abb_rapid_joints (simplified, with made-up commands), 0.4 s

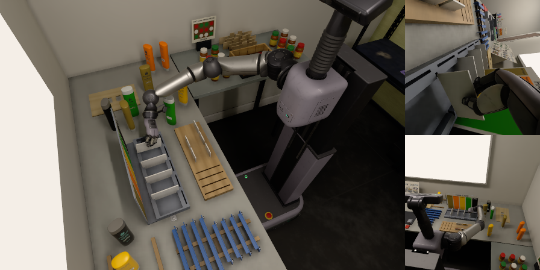R joints 72 41 98 50 -49 -57 -114, 640 -194 54, 46 10 -88, -7 99 8, 0, tips 12 33 103, 20 43 105, 5 43 105, -9 36 47. Torso joints 805. Base. Camera 677 472 955, -24 -55 -80, -92 39 1
MoveAbsJ [72.0,41.2,97.9,50.1,-49.4,-56.5,-113.7], v10, fine, tool0;
g_MoveTo 0.0;
Set_thumb [12.4,33.0,103.1];
Set_index [20.0,43.4,104.5];
Set_middle [5.0,43.1,105.0];
Set_ring [-8.6,36.0,46.6];
Set_torso [805.3];
Set_base [0.0,0.0,0.0];

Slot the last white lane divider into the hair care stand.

MoveAbsJ [71.6,41.0,98.0,49.5,-49.1,-56.6,-114.6], v20, fine, tool0;
Set_thumb [16.4,64.0,85.1];
Set_index [16.0,28.7,97.1];
Set_middle [3.3,25.6,93.5];
Set_ring [-8.5,35.6,46.9];
Set_base [0.1,0.0,0.0];
